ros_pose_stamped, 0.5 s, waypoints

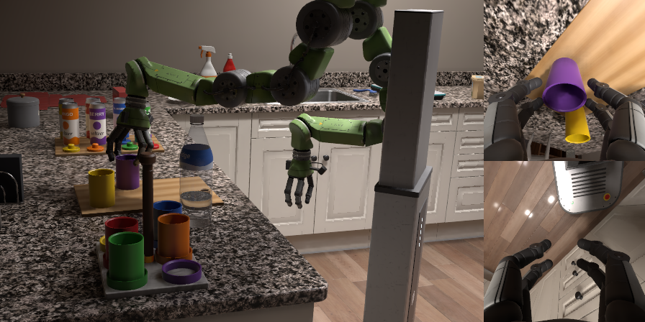R 246 -200 809, 0 0 -100, 12 99 0, 40, tips 18 -28 147, 18 28 146, -18 28 146, -18 -28 146. L 631 232 1003, 2 25 -97, -100 8 0, 69, tips 19 43 146, 18 -42 146, -18 -43 147, -18 43 147. Base. Camera -341 1667 1471, 38 -89 -26, -92 -40 3
right_pose: {position: {x: 0.2458, y: -0.1997, z: 0.8093}, orientation: {x: 0.061, y: 0.998, z: -0.001, w: 0.002}}
right_gripper: {position: 0.0396}
right_thumb: {thumb_x: 0.0184, thumb_y: -0.0276, thumb_z: 0.1466}
right_index: {index_x: 0.0184, index_y: 0.0281, index_z: 0.1462}
right_middle: {middle_x: -0.0184, middle_y: 0.0281, middle_z: 0.1462}
right_ring: {ring_x: -0.0184, ring_y: -0.0281, ring_z: 0.1462}
left_pose: {position: {x: 0.6305, y: 0.2319, z: 1.0030}, orientation: {x: -0.674, y: 0.728, z: 0.086, w: 0.091}}
left_gripper: {position: 0.0694}
left_thumb: {thumb_x: 0.0190, thumb_y: 0.0430, thumb_z: 0.1462}
left_index: {index_x: 0.0184, index_y: -0.0424, index_z: 0.1460}
left_middle: {middle_x: -0.0184, middle_y: -0.0425, middle_z: 0.1466}
left_ring: {ring_x: -0.0184, ring_y: 0.0428, ring_z: 0.1466}
base: {forward: 0.0000, left: 0.0000, turn_left: 0.000}

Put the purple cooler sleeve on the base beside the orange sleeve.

right_pose: {position: {x: 0.2457, y: -0.1998, z: 0.8093}, orientation: {x: 0.061, y: 0.998, z: -0.001, w: 0.002}}
right_gripper: {position: 0.0402}
right_thumb: {thumb_x: 0.0184, thumb_y: -0.0278, thumb_z: 0.1467}
right_index: {index_x: 0.0184, index_y: 0.0284, index_z: 0.1463}
right_middle: {middle_x: -0.0184, middle_y: 0.0284, middle_z: 0.1463}
right_ring: {ring_x: -0.0184, ring_y: -0.0284, ring_z: 0.1463}
left_pose: {position: {x: 0.6308, y: 0.2319, z: 0.9994}, orientation: {x: -0.674, y: 0.728, z: 0.085, w: 0.093}}
left_gripper: {position: 0.0612}
left_thumb: {thumb_x: 0.0180, thumb_y: 0.0369, thumb_z: 0.1462}
left_index: {index_x: 0.0184, index_y: -0.0364, index_z: 0.1461}
left_middle: {middle_x: -0.0184, middle_y: -0.0365, middle_z: 0.1465}
left_ring: {ring_x: -0.0184, ring_y: 0.0368, ring_z: 0.1466}
base: {forward: 0.0001, left: 0.0000, turn_left: 0.000}
